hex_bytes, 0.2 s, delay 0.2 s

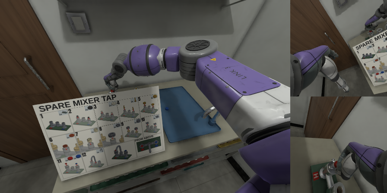R -199 359 476, -3 100 6, -82 -6 58, 0, tips 17 39 105, 20 50 106, 7 44 68, -10 41 60. L -396 165 89, 0 100 0, 41 0 -91, 96, tips 15 12 123, 21 -106 124, 4 -106 125, -13 -107 122. Base. Head -24 41. Camera 484, 0 65 76, 100 0 0

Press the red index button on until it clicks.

7707186AA81881B8ABFFF8047C48177F684981880180180E8007F781D800800800800800800000800800800800800800800800800800800800800800800800800
